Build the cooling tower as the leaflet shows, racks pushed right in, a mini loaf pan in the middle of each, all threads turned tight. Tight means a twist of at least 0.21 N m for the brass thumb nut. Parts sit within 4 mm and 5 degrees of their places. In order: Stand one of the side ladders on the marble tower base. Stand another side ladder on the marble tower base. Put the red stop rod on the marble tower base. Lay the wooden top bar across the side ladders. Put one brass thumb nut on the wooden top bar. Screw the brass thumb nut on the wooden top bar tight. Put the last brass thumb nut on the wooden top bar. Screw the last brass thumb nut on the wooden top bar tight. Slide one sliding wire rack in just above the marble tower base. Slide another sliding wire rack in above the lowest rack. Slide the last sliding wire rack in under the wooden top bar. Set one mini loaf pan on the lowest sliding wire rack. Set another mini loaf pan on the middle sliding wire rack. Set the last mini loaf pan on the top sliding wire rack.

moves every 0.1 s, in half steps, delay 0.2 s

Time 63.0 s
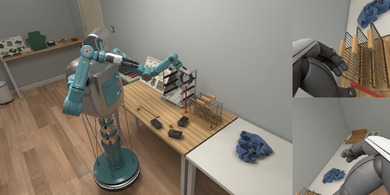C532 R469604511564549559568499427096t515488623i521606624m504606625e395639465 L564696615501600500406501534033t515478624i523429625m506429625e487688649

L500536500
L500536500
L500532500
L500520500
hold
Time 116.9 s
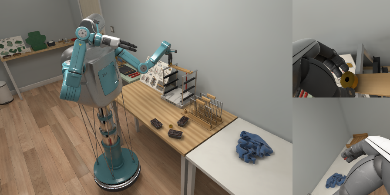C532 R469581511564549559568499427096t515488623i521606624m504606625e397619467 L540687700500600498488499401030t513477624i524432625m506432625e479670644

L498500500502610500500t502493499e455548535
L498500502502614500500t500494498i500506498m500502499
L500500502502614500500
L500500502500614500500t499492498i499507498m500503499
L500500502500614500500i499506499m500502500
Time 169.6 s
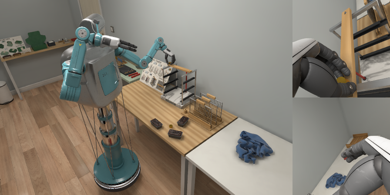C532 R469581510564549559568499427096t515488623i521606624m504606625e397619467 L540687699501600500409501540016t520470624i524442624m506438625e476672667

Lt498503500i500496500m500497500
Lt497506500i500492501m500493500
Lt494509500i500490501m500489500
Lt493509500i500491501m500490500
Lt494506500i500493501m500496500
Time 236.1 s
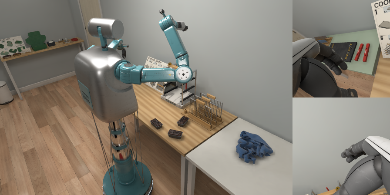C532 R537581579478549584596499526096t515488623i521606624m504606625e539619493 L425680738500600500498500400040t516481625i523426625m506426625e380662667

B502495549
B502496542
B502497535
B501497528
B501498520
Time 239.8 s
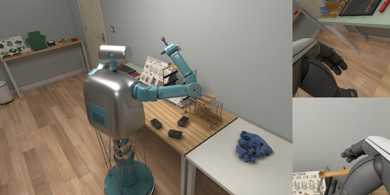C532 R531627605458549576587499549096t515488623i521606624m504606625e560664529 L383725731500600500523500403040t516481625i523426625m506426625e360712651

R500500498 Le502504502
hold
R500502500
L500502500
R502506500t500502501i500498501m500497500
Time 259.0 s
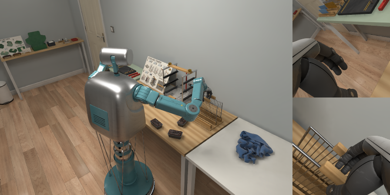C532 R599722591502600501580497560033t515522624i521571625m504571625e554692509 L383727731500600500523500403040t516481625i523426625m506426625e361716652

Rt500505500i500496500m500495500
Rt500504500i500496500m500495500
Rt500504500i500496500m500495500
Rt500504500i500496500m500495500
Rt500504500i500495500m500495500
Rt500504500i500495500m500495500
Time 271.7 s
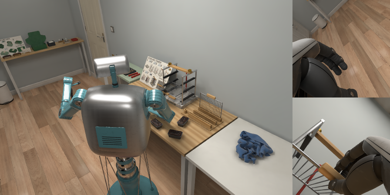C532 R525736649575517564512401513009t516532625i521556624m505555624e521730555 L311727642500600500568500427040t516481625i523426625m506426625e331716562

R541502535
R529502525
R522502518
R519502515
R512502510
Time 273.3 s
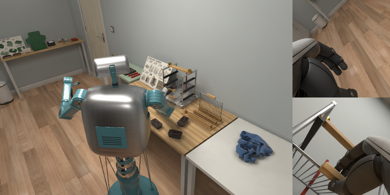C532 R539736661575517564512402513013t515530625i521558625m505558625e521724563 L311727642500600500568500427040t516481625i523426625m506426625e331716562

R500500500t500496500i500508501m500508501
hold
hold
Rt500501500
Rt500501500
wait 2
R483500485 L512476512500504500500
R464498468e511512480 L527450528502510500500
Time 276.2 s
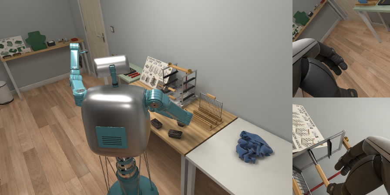C532 R518731629554553565498423564028t515525625i521569626m505568625e549722534 L339668677499600502537503407040t516481625i523426625m506426625e349670602

B500495485
R502500500 B499492477
B498489469
B498486462
B497484456
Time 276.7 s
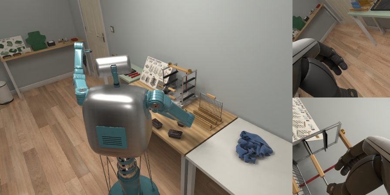C532 R525731625557553563500423564028t515525625i521569626m505568625e552722529 L349668681499600502533503406040t516481625i523426625m506426625e355670605

B497482449
B496481443
B496479437
B495477433
B495475429
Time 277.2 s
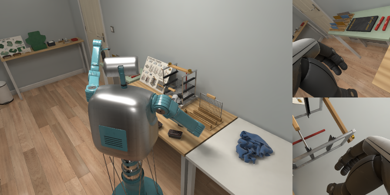C532 R556731601569553550513423563028t515525625i521569626m505568625e563722505 L395668692500600502514502401040t516481625i523426625m506426625e383670615

B495474425
B495473422
B494473420
B494472419
B494472418
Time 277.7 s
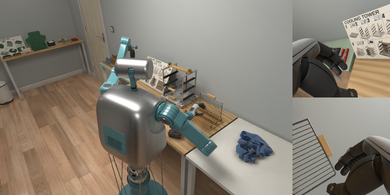C532 R588731563579553531529423557028t515525625i521569626m505568625e570722465 L455668692500600502488502401040t516481625i523426625m506426625e427670621

B494472418
B494472419
B494473421
B495474424
B495475427
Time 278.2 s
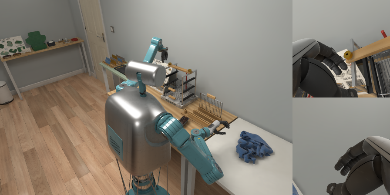C532 R613731502585553503547423544028t515525625i521569626m505568625e565722420 L531668668501600502455502411040t516481625i523426625m506426625e477670612

B495476431
B496477435
B496479441
B496482446
B497484452
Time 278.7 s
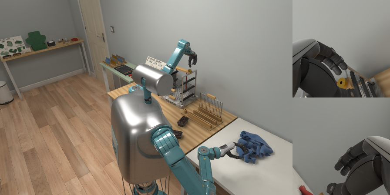C532 R617731455583553482556423532028t515525625i521569626m505568625e548722383 L579668635501600502435502424040t516481625i523426625m506426625e516670592

B498486459
B498488467
B499491474
B499494481
B499496489
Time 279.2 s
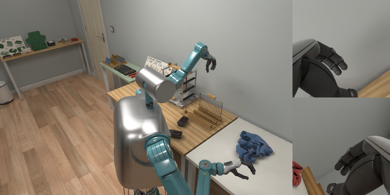C532 R613731419578553467561423521028t515525625i521569626m505568625e533722363 L608668604502600502422503437040t516481625i523426625m506426625e538670574

hold
hold
hold
hold
L500500498
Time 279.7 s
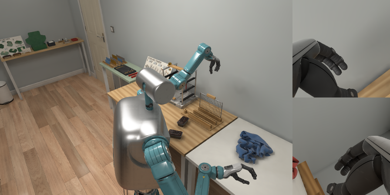C532 R612731414577553465561423519028t515525625i521569626m505568625e529722359 L612668599502600502420503440040t516481625i523426625m506426625e542670570

hold
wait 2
Lt500502500i500497501m500499500
Lt499509501i500488502m500493501
Lt499521501i499477501m499482502
Lt500527499i498477499m498474501
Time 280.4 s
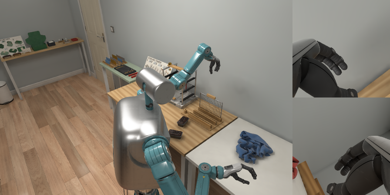C532 R612731414577553465561423519028t515525625i521569626m505568625e529722359 L612668599502600502420503440040t516481625i523425625m506426625e542670570

Lt500523497i498481497m498475499
hold
hold
Li500498500
hold
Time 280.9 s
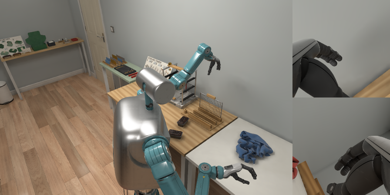C532 R612731414577553465561423519028t515525625i521569626m505568625e529722359 L612668599502600502420503440096t515511623i522396625m504395626e542670570

hold
L500526502t500490502i500509502m500504500
L502554502t500487502i500512501m500510500
L502582502t500484501i500514501m500512500
L502596502t500488500i500510500m500512500
L500602500t500490500i500511500m500512500
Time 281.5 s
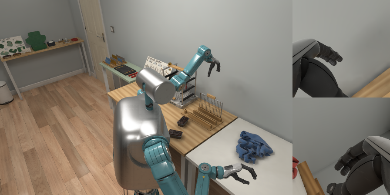C532 R612731414577553465561423519028t515525625i521569626m505568625e529722359 L612673599502600502420503440090t515505624i521402626m504398625e541674570

L500602498t500489500i500511500m500512500
L500604498t500487500i500510500m500512500
L498600498t500489500i500511500m500512500
L498582498t500491500i500505500m500512500
L500558500t500498500i500506500m500505500
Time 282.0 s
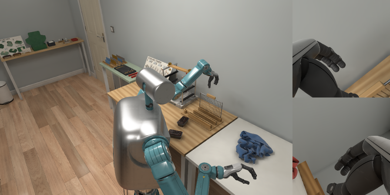C532 R612731414577553465561423519028t515525625i521569626m505568625e529722359 L612700599502600502420503440053t515486625i521420626m504417625e534694572

L502532500t500498500m500504500
Lt501498499i500505499
Lt501489498i499509498m500505499
Lt500499500i499500500m500501500
L500504500i500498501
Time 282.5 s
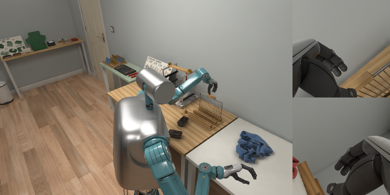C532 R612731414577553465561423519028t515525625i521569626m505568625e529722359 L612713599502600502420503440035t515479624i521429626m504428625e530701571

L500520500498502500500
L500536500
L500542500
L500540500
L500526500
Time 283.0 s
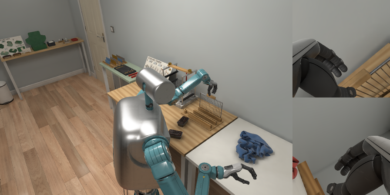C532 R612731414577553465561423519028t515525625i521569626m505568625e529722359 L612717599502600501420502440033t515477624i521429626m504429625e529703571

hold
hold
Lt500497500i500504500m500503500
Lt500495500i500507500m500505500
Lt500495500m500505500
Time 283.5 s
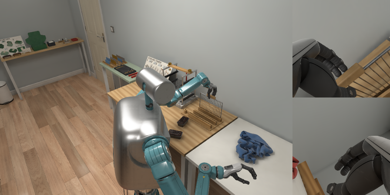C532 R612731414577553465561423519028t515525625i521569626m505568625e529722359 L612722599502600501420502440033t515477624i521429626m504429625e528706570

Lt500495500i500507500m500505500
Lt500496500i500507500m500505500
Lt500496500i500507500m500505500
Lt500496500i500507499m500505500
Lt500495500i500507499m500505500
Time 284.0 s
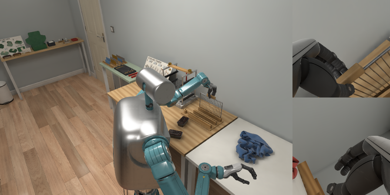C532 R612731414577553465561423519028t515525625i521569626m505568625e529722359 L612722599502600501420502440018t515471624i521439626m504436625e528705570

Lt500500499i500502500m500505500
Lm500505500
Li500501499
Lt501490498i499508497m500502498
L500500500t501482496i499512496m500503498
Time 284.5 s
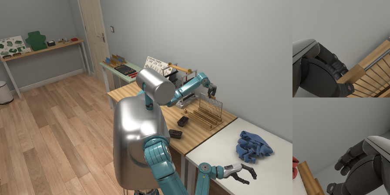C532 R612731414577553465561423519028t515525625i521569626m505568625e529722359 L612722599502600501420502440012t515470624i521443626m504444626e528705570

Lt502477493i499515494m500505496
L500496500t502479493m500506497
L500482500i499515494
L500462500
L500448500
L500444500
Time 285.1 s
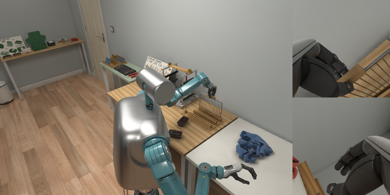C532 R612731414577553465561423519028t515525625i521569626m505568625e529722359 L612722599502600501420502440009t515468624i522444626m504443625e528705570

L500450500
L500458500
L500476500
L500490500
hold
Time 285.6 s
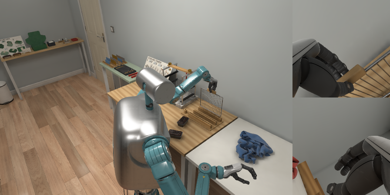C532 R612731414577553465561423519028t515525625i521569626m505568625e529722359 L612709599502600501420502440009t515467624i522444626m504443625e532699571

hold
L472490505502496498500
L445480510503492493500
L417474515502492491500
L403476516502492491500
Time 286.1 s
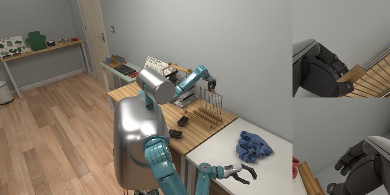C532 R612731414577553465561423519028t515525625i521569626m505568625e529722359 L611707599502600501420503439009t515468624i522444626m504443625e531699572

L395480515504494491500
L393482514504496491500
L391482516504496491500
L391482518504496491500
L394480521506498491500
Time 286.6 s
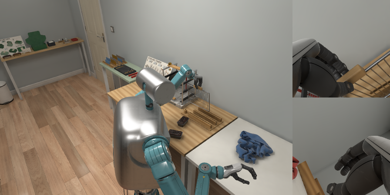C532 R612731414577553465561423519028t515525625i521569626m505568625e529722359 L583701604513599506425514435009t515467624i522445626m504443625e511708579

L395478525508500490500
L397476527510500488500
L398472531512498486500
L401468534513498483500
L403464538513498483500
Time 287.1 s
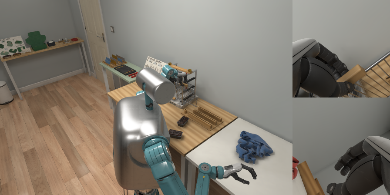C532 R612731414577553465561423519028t515525625i521569626m505568625e529722359 L556696610524596514428527436009t515467624i522444626m504443625e492716579

L406462542515498481500
L409458545517498481500
L411456549519498480500
L416454552520496478500
L423452555522496476500
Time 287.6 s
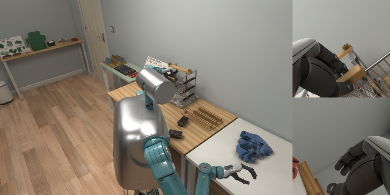C532 R612731414577553465561423519028t515525625i521569626m505568625e529722359 L532685622539588527436547440009t515467624i522444626m504443625e484721575

L431452555524496477500
L446460550525496481500
L465472541524496485500
L484484523515496491500
L495494507t503480493i498516493m500508496
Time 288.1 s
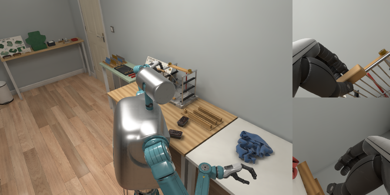C532 R612731414577553465561423519028t515525625i521569626m505568625e529722359 L516674635553573543448568449009t515467624i522444626m504443625e484720576

hold
hold
hold
hold
L502498500
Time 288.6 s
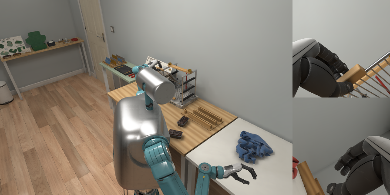C532 R612731414577553465561423519028t515525625i521569626m505568625e529722359 L514672638555568548451573453008t515467624i523445626m504443625e484720576

hold
hold
hold
L506502509
L511508518
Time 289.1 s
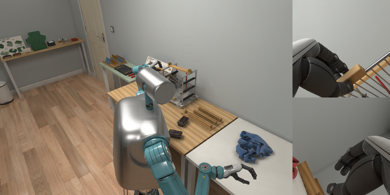C532 R612731414577553465561423519028t515525625i521569626m505568625e529722359 L514672638555568548451573453008t515467624i523445626m503443625e484720576

L516516519
L515520516503500495500
L507522505505500495500
L497522496505500495500
L486528488506500491500
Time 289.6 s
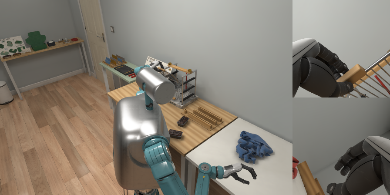C532 R612731414577553465561423519028t515525625i521569626m505568625e529722359 L517676642556567549452574454008t515467624i523445626m503443625e486722574

L478536482510500488500
L471546477515500483500
L469554473517500481500
L469560473516500479500e530538429
L471564475517500481500e533530433
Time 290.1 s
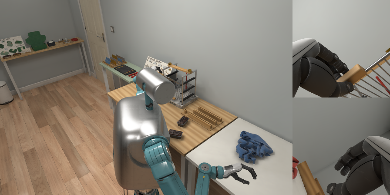C532 R612731414577553465561423519028t515525625i521569626m505568625e529722359 L512685638563556555460583461008t515467624i523445626m503443625e489730564

L476568480517500481500
L481570483517500481500
L486568488515500481500
L490564492513500483500
L495558495512500486500t504478493
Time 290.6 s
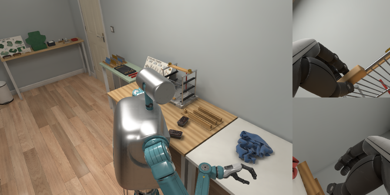C532 R612731414577553465561423519028t515525625i521569626m505568625e529722359 L506702633571534562477594475009t515469625i523446625m504444625e496738546

L497550496510500490500
L500530498505500495500
L500512500m501504498
hold
hold
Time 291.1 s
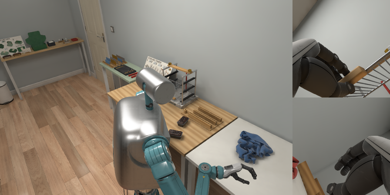C532 R612731414577553465561423519028t515525625i521569626m505568625e529722359 L505713632574520564487598484009t516470625i523447625m504446624e500739540

hold
hold
Lm500503499
L498498502
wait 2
L500500500
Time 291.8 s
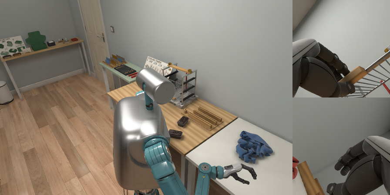C532 R612731414577553465561423519028t515525625i521569626m505568625e529722359 L505713632574521564487598483009t516470625i523447625m504445624e499739540

hold
L507502503e511496504
L520506511500498498500
L532506519502496498500
L535506522502496498500
L540504527
L547502536
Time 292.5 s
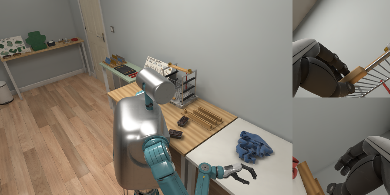C532 R612731414577553465561423519028t515525625i521569626m505568625e529722359 L508714634573520565488598484009t516470625i523447625m504445624e503738541

L553502543500500500500
L553502545
L553500545t503476492i497513495
L555500545
L555502545500500500500
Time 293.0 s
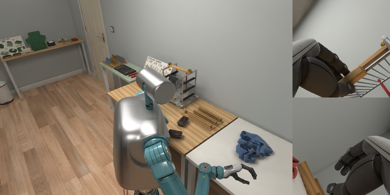C532 R612731414577553465561423519028t515525625i521569626m505568625e529722359 L519715643573518566490598484009t516470625i523447625m504445624e508735547

L551502546
L546502538
L534502528
L524500520
L520504519
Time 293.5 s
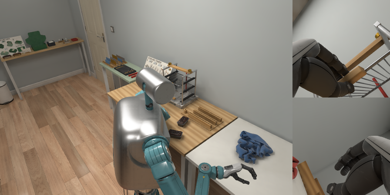C532 R612731414577553465561423519028t515525625i521569626m505568625e529722359 L535715656573517566490598485009t515469625i521446626m504444624e512729555

L515504516
hold
L502502502
hold
hold
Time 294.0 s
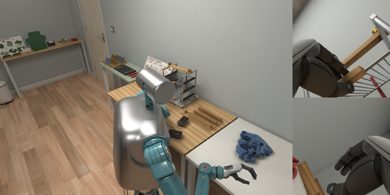C532 R612731414577553465561423519028t515525625i521569626m505568625e529722359 L539715659573517566490598485009t515469625i521446626m504444625e513727558

Lt502488496i499507497m500502499
Lt500499500i500501500m500501500
Lt500501500i500499500m500499500
Lt500502500i500499500m500498500
Lt500502500i500498500m500498500
Lt500503500i500498500m500497500
Lt500506499i500488499m500491500
Lt500505499i500486498m500490500
Lt500502499i500490499m500493500
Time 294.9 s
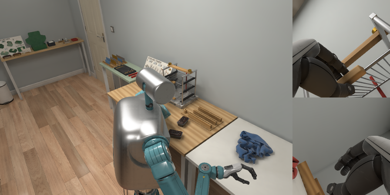C532 R612731414577553465561423519028t515525625i521569626m505568625e529722359 L539715659573518566490598485016t515472625i521442626m504441625e513727558

Li500497500
Lt500499500
Li500502500
hold
Lt500499500i500501500
hold
L491500494e505500495
L476500480
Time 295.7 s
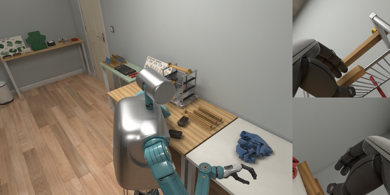C532 R612731414577553465561423519028t515525625i521569626m505568625e529722359 L539715660573518566490598485029t515475624i521432625m504432625e513727558

L461494466
L452484460
L454478460
L459478467
L471484477
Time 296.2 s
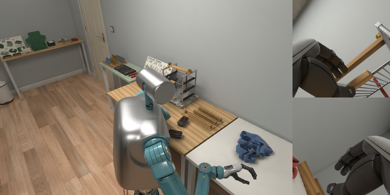C532 R612731414577553465561423519028t515525625i521569626m505568625e529722359 L532713653573518566490598484028t515475624i521432625m504432625e512730553

hold
hold
hold
B501501502
B502504508
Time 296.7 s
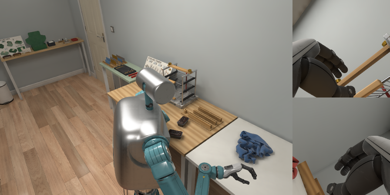C532 R612731414577553465561423519028t515525625i521569626m505568625e529722359 L526710648573518566490598484028t515475624i521432625m504432625e511733550

B504507518
L500502502 B506511527
B508516536
B510520544
B512522552
